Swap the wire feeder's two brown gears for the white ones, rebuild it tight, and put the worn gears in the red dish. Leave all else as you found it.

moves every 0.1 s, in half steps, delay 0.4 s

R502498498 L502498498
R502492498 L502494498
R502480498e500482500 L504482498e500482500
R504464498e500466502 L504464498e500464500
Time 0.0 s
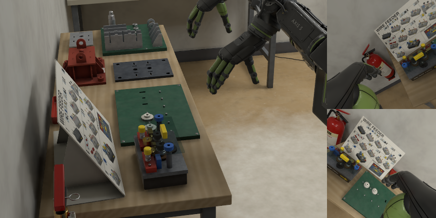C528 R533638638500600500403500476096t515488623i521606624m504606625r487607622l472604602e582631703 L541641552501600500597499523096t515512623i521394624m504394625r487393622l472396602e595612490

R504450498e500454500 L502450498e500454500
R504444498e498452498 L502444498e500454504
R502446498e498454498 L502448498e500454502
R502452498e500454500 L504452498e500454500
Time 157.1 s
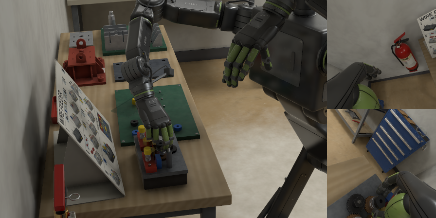C528 R494697573501600501539500408030t515524624i524569625m506569625r490541566l479540559e486619664 L545620520501600501584499554096t515512623i521394624m504394625r487393622l472396602e622605494

R501498503500496500500t500505500i500495500m500496500
R501498503500490500500
R501498503500482500500i500495500m500496500
R501498503502470501500t500501500i500499500m501500500
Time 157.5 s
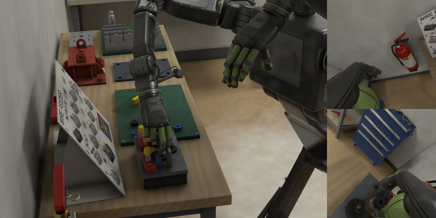C528 R494697573500600500533499405030t515524624i524569625m506569625r490541566l479540559e487617664 L545620520501600501584499554096t515512623i521394624m504394625r487393622l472396602e622605494

R501500503502450501500t501511497i499495498m500495498r500500499l500500499
R501500503500430500500t502523492i498489496m500489495r500500497l500500497
R499498502500410500500t503531487i498485494m499485493
R499498502500392500500t502530487i498485495m499485494r500500497
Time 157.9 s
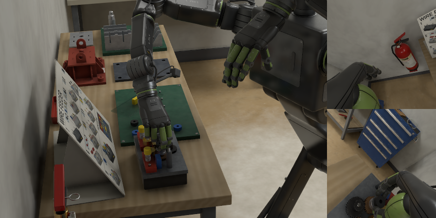C528 R494697573500600500545500411022t515528624i524564625m506566625r490541566l479540559e486621664 L545620520501600501584499554096t515512623i521394624m504394625r487393622l472396602e622605494

R500498500500384500500r500500497l501501498
R500496500502380501500i498484495l501501498
R500496500502382501500t501526489i498486495m500486494r500500497l501501498
R500498500502382501500t500521492i498489496m500489496l500500498
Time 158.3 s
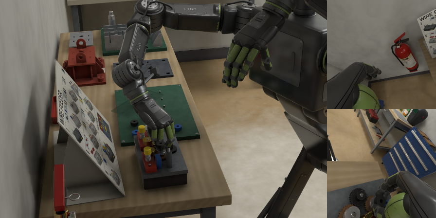C528 R493697574500600500589500455016t517533623i524562624m506564624r490541563l479540557e485630652 L545620520501600501584499554096t515512623i521394624m504394625r487393622l472396602e622605494

R502498501502382501500t499516494i498492497m500492497r500501497l500500498
R502496501501382503500t498512496i499494498m500494498l500500498
R502496501501382503500t498510497i499496498m500495498r500501498l500501498e530480445
R501496498501382503500t498510498i499496499r499501498e526466459
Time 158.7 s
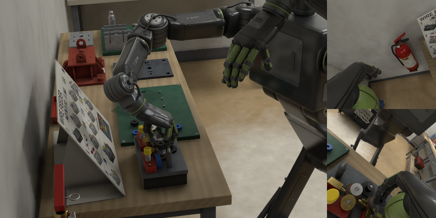C528 R493697573501600499592499540016t517532623i524561625m506564625r490541560l479541554e490634630 L545620520501600501584499554096t515512623i521394624m504394625r487393622l472396602e622605494

R501496498501382503500t498512497i499495499l500501499e523452473
R503496499499380502500t499517495i499492498m500492497r500501499
R502496501499382502500t498516495i499491497r500501499
R502496501499382502500t498515495i499490497m500491497
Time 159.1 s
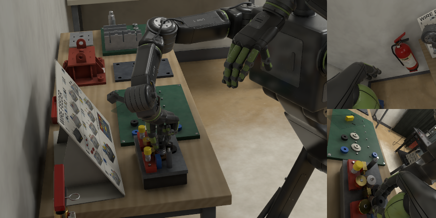C528 R493697573501600500530500595018t516531624i524562625m506564625r490542557l478541552e495630619 L545620520501600501584499554096t515512623i521394624m504394625r487393622l472396602e622605494

R502498501501382503500t498513496i498491498
R502498501499380502500t498512496i498493498m499492497
R501498503500380500500t499510497i499494498m499493498
R503498503500382500500t500509497i499495498m500494498
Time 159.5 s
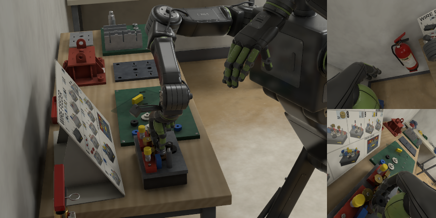C528 R493697573502600500447501585017t516532624i524562625m507565625r490543556l478542551e496621620 L545620520501600501584499554096t515512623i521394624m504394625r487393622l472396602e622605494

R503498503500384500500t500509498i500496499
R503498503500384500500t500509498
R503498503500382500500t500511497
R502498505498384499500
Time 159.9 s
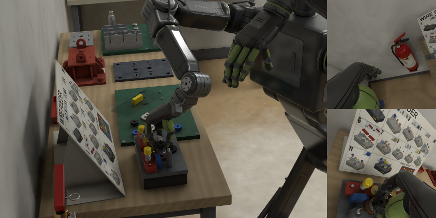C528 R493697573501600501401501513017t515531624i524561625m506564625r490543556l478542551e492614632 L545620520501600501584499554096t515512623i521394624m504394625r487393622l472396602e622605494

R502498505498394499500t500510497i499497499e494494589
R502498505500404500500t500508498m499495499
R500498504500426500500i499497499
R499498502498462499500t500508498
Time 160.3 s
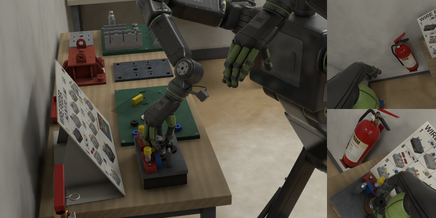C528 R494697573501600501425501433017t515530624i524561625m507564625r490543556l478542551e488613653 L545620520501600501584499554096t515512623i521394624m504394625r487393622l472396602e622605494

Rm500495498
Rt500507498
Rm500496498
Ri500497499
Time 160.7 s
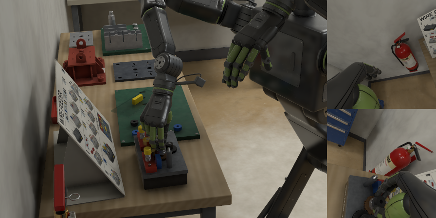C528 R495697573500600501470501405018t515530624i524562625m506564625r490543556l478542551e489610661 L545620520501600501584499554096t515512623i521394624m504394625r487393622l472396602e622605494

Rt499509498
R499498502t500511497i499496499m500495498
Rt500512497m500494498
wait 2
R499498502500508500500t500506498i500497499m500497499
R499500502500522500500t500501500i500499500m500499500e493520501
R499500502500550500500t500498500i500502500m500502500
R499498502500580500500t500496500i500505500m500504500
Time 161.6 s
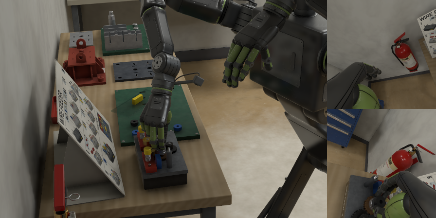C528 R494697573501600500470501405018t516530624i523561625m506564625r490543556l478542551e489610662 L545620520501600501584499554096t515512623i521394624m504394625r487393622l472396602e622605494

R500498500500600500500t500496500i500505500m500505500
R501498498500608500500
R501498498500614500500i500503500m500501500r500499502l500499502
R501498498501616503500r500499504l500498503
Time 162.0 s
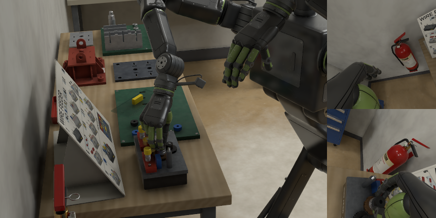C528 R494697573501600501446501416021t516528624i524563625m506565625r490543556l478542551e488614658 L545620520501600501584499554096t515512623i521394624m504394625r487393622l472396602e622605494

R502498501501616503500i500502500r500497505l501498506
R503500503500616500500r500499506l500499504e526520411
R501500503501616498500r500500504l500500503e529512423
R499498502500616500500r500501503l500500502
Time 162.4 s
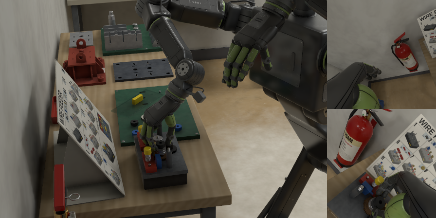C528 R493697573501600500402501481029t516525624i524568625m506569625r490542557l478541552e489617639 L545620520501600501584499554096t515512623i521394624m504394625r487393622l472396602e622605494

R501498503500616500500r500500502
R500498504500614500500r500500502
R499498506500616500500l501500501e511526474
R500498504498614499500r500500501
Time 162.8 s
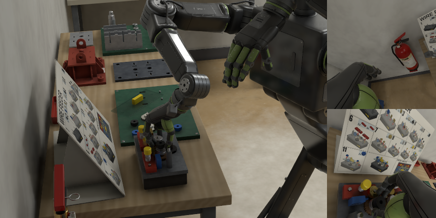C528 R493697572501600500422501562029t515525624i524569625m506569625r490541563l478540557e495621623 L545620520501600501584499554096t515512623i521394624m504394625r487393622l472396602e622605494

R500498504498614499500
R499500506500614500500l500499501
R499500506499614502500
R502498505497616501500
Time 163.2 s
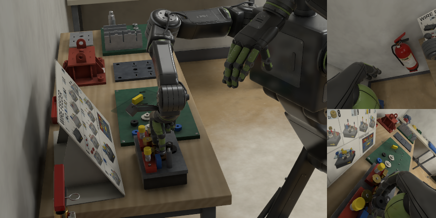C528 R492696573501600500496500600029t515525624i524569625m506569625r490541565l479540559e496627618 L545620520501600501584499554096t515512623i521394624m504394625r487393622l472396602e622605494

R502498505498616499500e468506569
R502498505498614499500
R502498505499614502500
R502498505497614501500
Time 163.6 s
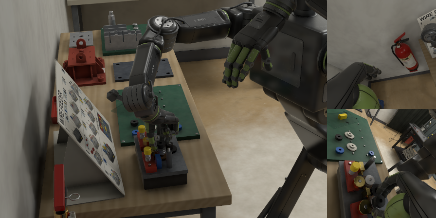C528 R493697573500600500573500568029t515525624i524569625m506569625r490541566l479539560e492632625 L545620520501600501584499554096t515512623i521394624m504394625r487393622l472396602e622605494

R503498503497616501500e483474604
R505498504497616501500
R506496502497610501500
R504498502497602501500m500501500
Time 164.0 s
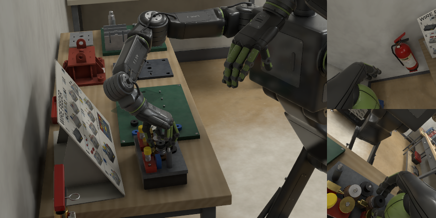C528 R493696573500600501600501490029t515525624i524569625m506569625r490541566l479539560e486631645 L545620520501600501584499554096t515512623i521394624m504394625r487393622l472396602e622605494

R504496500496586500500
R506496501496548500500
hold
R502498501500502500500
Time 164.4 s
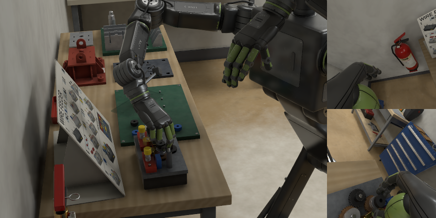C528 R493697573500600501560501420029t515525624i524569625m506569625r490541566l479539560e486621662 L545620520501600501584499554096t515512623i521394624m504394625r487393622l472396602e622605494

hold
R501498503
R503498503500498500500t500505500i500495500m500495500
R502498505499494502500
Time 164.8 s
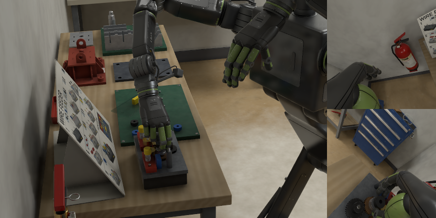C528 R494696573501600500533500405030t515525624i524569625m506570625r490541566l479539560e487616663 L545620520501600501584499554096t515512623i521394624m504394625r487393622l472396602e622605494

R500500504499488502500t499505500i500495500m500495500
R501498503500480500500t500507498i499497499m500497499l500500499
R501498503500466500500t502520493i498491497m499490496r500500498l501501498
R501500503500446500500t503532486i498485494m499484492r500500497l501500497
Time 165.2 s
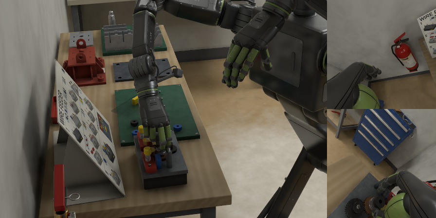C528 R494696573501600500533500406025t516527624i524567625m506567625r490541566l479539560e487616664 L545620520501600501584499554096t515512623i521394624m504394625r487393622l472396602e622605494

R499498502502426501500t502529488i498486495m499485493l501500497
R499498502502406501500t501527489i498486495r500500497l501500497
R500498500500390500500t501525490r500500497
R500498500500384500500t500524491i499487496m501487495l500500498
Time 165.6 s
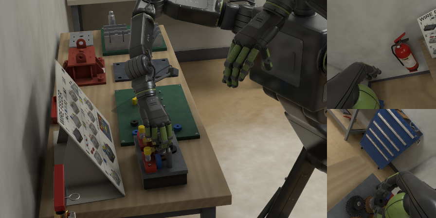C528 R494696574500600500552500414017t516532623i523563625m506565625r490541565l479539558e485623662 L545620520501600501584499554096t515512623i521394624m504394625r487393622l472396602e622605494

R500498500502382501500t500521492i499489497m501489496r500500497l500500498
R500498500502380501500t499519493i499491497m500491496l500500498
R502498501502382501500t499515495i499493498m500492497r500501497l500501498
R502498501502382501500t499512496i499495498m500494497l500501498
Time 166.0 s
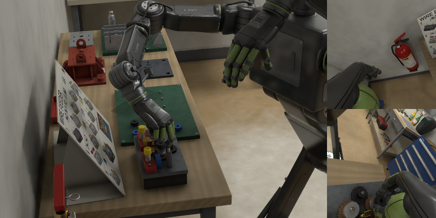C528 R493696574500600499595500469016t517533624i523563624m505564624r490540561l480539555e485631646 L545620520501600501584499554096t515512623i521394624m504394625r487393622l472396602e622605494

R502498501501382503500t498511497i499496499m500494498e535486430
R502496501501382503500r499501498l500501499
R502496501501382503500t499515496i499494499m500493498
R502498501501382503500t499516495i499493498m500492497r500501499l500501499
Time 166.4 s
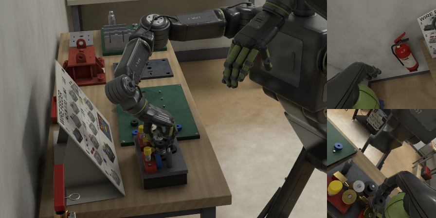C528 R493697573501600499585500553017t516532624i524562625m506564625r490541558l479540553e492633625 L545620520501600501584499554096t515512623i521394624m504394625r487393622l472396602e622605494

R502498501501382503500t499515495i499494498m500493497r500502499
R502498501501382503500t498512496i499495498m500494497
R501498503501380503500t498510497i499496499m500495498e497454523
R501496503499382502500t498511497m500494498
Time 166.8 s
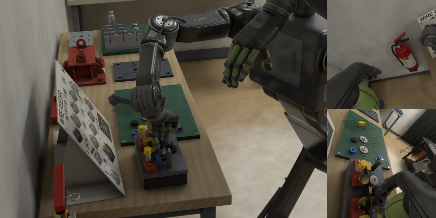C528 R492697573502600499515501599017t516531624i524563625m506564625r490542556l478541551e496628619 L545620520501600501584499554096t515512623i521394624m504394625r487393622l472396602e622605494

R501496503500382500500t500514495i499494498m499493497
R501498503500382500500m499492497
R503498503500382500500
R502496505500382500500t500516495m500492497
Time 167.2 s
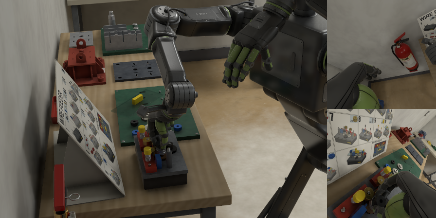C528 R493697573501600500434500575018t515531624i524563625m507565625r490543556l478541551e495619623 L545620520501600501584499554096t515512623i521394624m504394625r487393622l472396602e622605494

R502498505500382500500t501520493i499492497m500491496
R502498505498384499500m500490496e483490604
R502498505498384499500t500521493
R500496504498396499500t501522492i499491497m500489496
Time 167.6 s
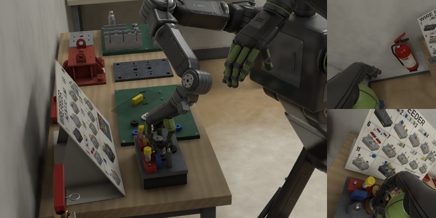C528 R494697573501600501400501498017t515531624i523562625m506564625r490543556l478541551e490614639 L545620520501600501584499554096t515512623i521394624m504394625r487393622l472396602e622605494

R500498504498404499500e504486556
R500498504498432499500
R499496502498468499500t500521493i498492498
R499496502498492499500
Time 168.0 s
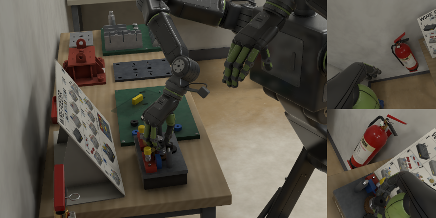C528 R494697573501600502435502424017t515532624i524562624m506564625r490543556l478541551e488612658 L545620520501600501584499554096t515512623i521394624m504394625r487393622l472396602e622605494

Rt500519493i498493498m499490496
Rt500516495i499494498m499492497
R499498502500506500500t500508498i500497499m500496499
R499498502500514500500t500499500i501500500m501500500e495514502
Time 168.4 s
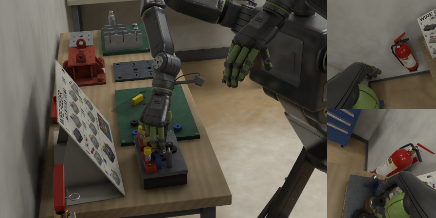C528 R494696573500600501470501405017t516532624i524562625m506564625r490543556l478541551e489610662 L545620520501600501584499554096t515512623i521394624m504394625r487393622l472396602e622605494

R500498500500538500500t500498500i500502500m501502500e488530502
R500500500500570500500t500496500i500504500m500504500
R502500501500592500500t500497500i499505500m500504500
R500498500499604502500
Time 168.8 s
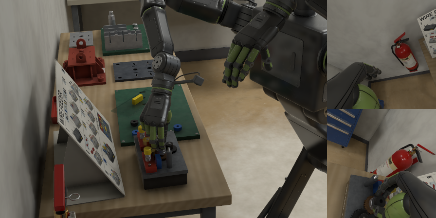C528 R494696573500600501467501406018t515531624i524562625m506565625r490543556l478541551e489611662 L545620520501600501584499554096t515512623i521394624m504394625r487393622l472396602e622605494

R501498498499612502500t500498500m500501500r500499501l500499501e511502398
R501498498499616502500t500498500r500499502
R502498501500618500500i500501500r500498506l501498505e523508397
R502498501500616500500r500500505l501499504e528510405
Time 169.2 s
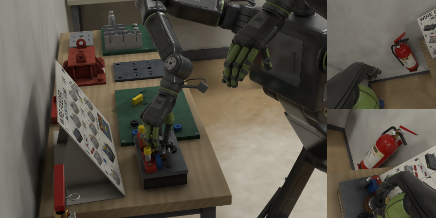C528 R494697573501600501424502435026t515527624i524567625m507569625r490543556l478541551e487616652 L545620520501600501584499554096t515512623i521394624m504394625r487393622l472396602e622605494

R499498502502614501500r500499503
R500500504501616498500r500498504l500500502
R500498504500618500500
R500498504500616500500r500499503l500500502e517530455
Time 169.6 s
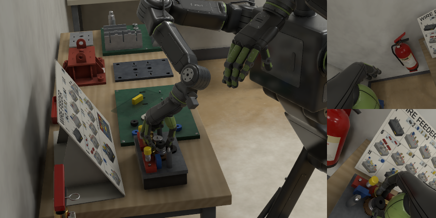C528 R493696573501600500401501515029t515525624i524568625m507569625r490542560l478540554e492617632 L545620520501600501584499554096t515512623i521394624m504394625r487393622l472396602e622605494

R500498504500616500500r500500502l500500502
R500498504498614499500e506526481
R500500504498614499500l500500502
R499500506499616502500l501500501
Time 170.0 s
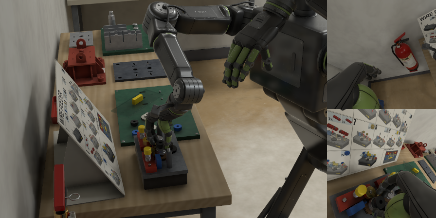C528 R493696573501600500447500585029t515525624i524569625m507569625r490540564l478539557e496624620 L545620520501600501584499554096t515512623i521394624m504394625r487393622l472396602e622605494

R499500506500616500500l501500501
R500498504498614499500
R501498507497614501500
R502498505499614502500e468498578
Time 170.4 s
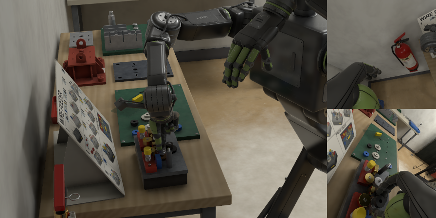C528 R493696573501600500530500596029t515525624i524569625m507569625r490540566l478539559e495630619 L545620520501600501584499554096t515512623i521394624m504394625r487393622l472396602e622605494

R502498505498616499500
R503498503497614501500
R503498503497616501500
R505498504497616501500
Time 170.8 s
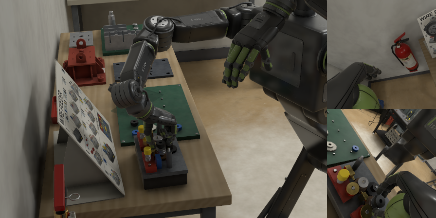C528 R493696573500600500592500540029t515525624i524569625m507569625r490540566l479539559e489632632 L545620520501600501584499554096t515512623i521394624m504394625r487393622l472396602e622605494

R505496504497614501500e499458593
R504496502497606501500
R504496500496596500500
R506496501496562500500
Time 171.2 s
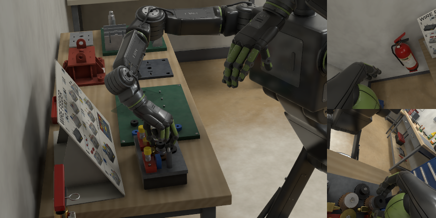C528 R493696573500600501590501457029t515525624i524569625m507569625r490540566l479539559e485629654 L545620520501600501584499554096t515512623i521394624m504394625r487393622l472396602e622605494

R506496502497524501500
hold
hold
R502498501500496500500t500503500i500498500m500496500
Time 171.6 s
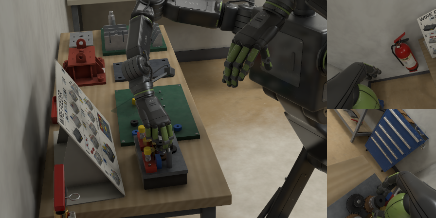C528 R494696574501600500537500407029t515525624i524569625m507569625r490540566l479539559e487617664 L545620520501600501584499554096t515512623i521394624m504394625r487393622l472396602e622605494

R502498501500492500500t500504500i500497500m500495500
R502498501500482500500t500504500i500497500m500495500
R501500503500468500500t500504500i500497500
R501500503500450500500t500499500i500501500
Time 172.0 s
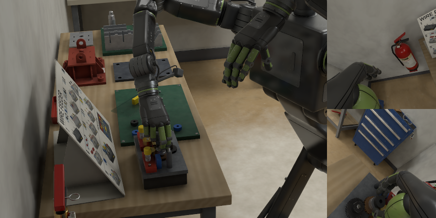C528 R494696573500600500533500406029t515525624i524569625m507569625r490540566l479539559e487616664 L545620520501600501584499554096t515512623i521394624m504394625r487393622l472396602e622605494

R501500503500432500500t501517495i499494498m499492496r500501499l500500499
R499500502502408501500t503532486i498486495m499484492r500500497l500500497
R499498502502392501500t504538482i498482494m499481491
R500498500500384500500t502534484i498484495m499481491r500500497l501500497
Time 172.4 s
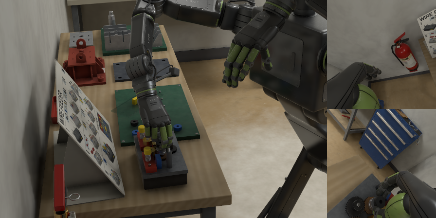C528 R494696573500600500549500413021t516529624i524565625m507565626r490540566l479539559e485623663 L545620520501600501584499554096t515512623i521394624m504394625r487393622l472396602e622605494

R500496500500382500500t502533485r500500497l501501498
R502496501502382501500t501529487i498487495m499483492r500500497l501501498
R502498501502382501500t500524490i498490496m500486494r500500497l500500498
R501496498502382501500t499519493i498493498m500489496r500500497l500500498
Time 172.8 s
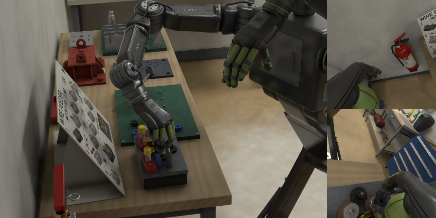C528 R493696574500600500594500465016t517532623i524562624m507564625r490540563l479539557e485631647 L545620520501600501584499554096t515512623i521394624m504394625r487393622l472396602e622605494

R501496498501384503500t498516495i499495499m500491497l500500498e537484425
R502496501501382503500t498513496i499496499m500492497r500501498l500501498
R502496501501380503500t497511497m500493498
R503498499501382503500t497510497i499497499l500501499
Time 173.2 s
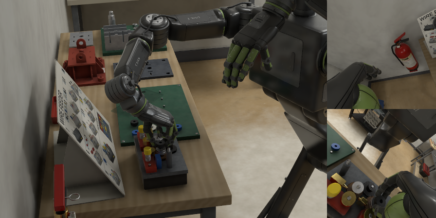C528 R493696573501600499587499549016t517532624i524562624m506563625r490540560l479540554e491633626 L545620520501600501584499554096t515512623i521394624m504394625r487393622l472396602e622605494

R503498499499382502500t497512496m499493497r499501499l500501499
R502496501499382502500t498513496i500495499m499491497
R502496501499382502500t498516495i499494498m500490496r499501499
R502496501499382502500t498517494i499493498m500489496r500502499
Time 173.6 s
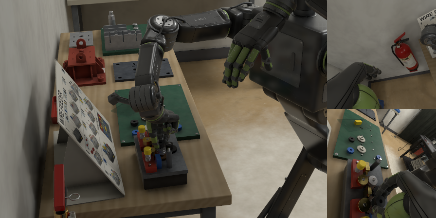C528 R493696573501600500519500598018t516531624i523563625m507564625r491541557l479541552e496628618 L545620520501600501584499554096t515512623i521394624m504394625r487393622l472396602e622605494

R504498502499380502500
R504498502499382502500t499516495i499494498
R503498503500384500500e481466568
R503498503500382500500
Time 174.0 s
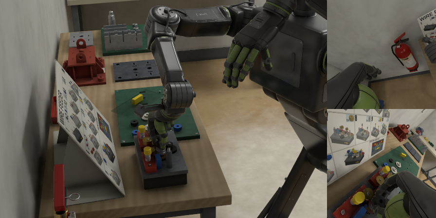C528 R493696573502600500438501578017t516531624i523563625m506564626r490541556l478542551e495621623 L545620520501600501584499554096t515512623i521394624m504394625r487393622l472396602e622605494

R503498503500382500500
R502498505498382499500t501515496i500496499m499490496
R502498505498384499500
R502498505498394499500e496494585
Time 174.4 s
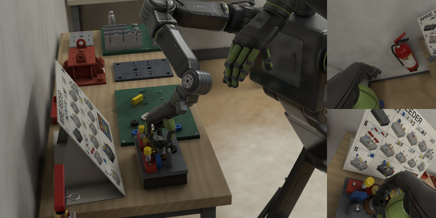C528 R494696573501600501400501503017t514531624i523562624m506564626r490543556l478542551e491614637 L545620520501600501584499554096t515512623i521394624m504394625r487393622l472396602e622605494

R502498505498406499500t501514496i499497499
R500496504498424499500t501511496i499498499m500491496
R499492502498460499500t501510497m500492497
R500486500498488499500e502500512
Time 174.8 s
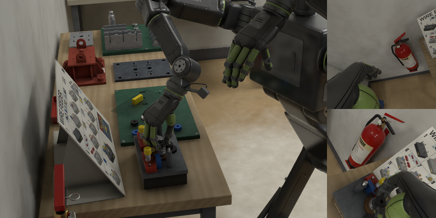C528 R494696573501600502432502427017t514531624i524562624m506564626r490543556l478542551e488613658 L545620520501600501584499554096t515512623i521394624m504394625r487393622l472396602e622605494

R501480503t501515495i499496499m500490496e499506513
R503478503t501519494i499494498m500489495e499504513
R501476503t501520493i499492498m500487495e500502509
R501482503e501500507
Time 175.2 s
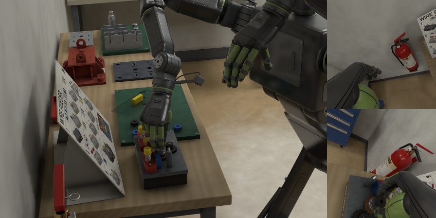C528 R494695573500600501469501405018t514531624i523562624m506564626r490543556l478542551e489611663 L545620520501600501584499554096t515512623i521394624m504394625r487393622l472396602e622605494

Rt501518494i499494498m500488495e500500504
Rt501512497i499497499m500490496
Rt501511497m499491496
Rt501511497i500498499
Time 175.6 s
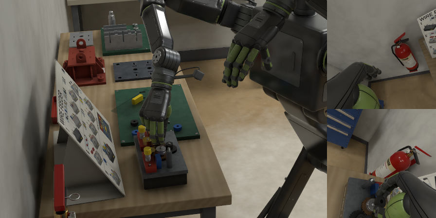C528 R494691573500600501469501405017t514531624i523562624m506564626r490543556l478542551e489611666 L545620520501600501584499554096t515512623i521394624m504394625r487393622l472396602e622605494

R502492501t501511497i500498500m499492497
R502480501
R499472506498506499500
R495472522498516499500
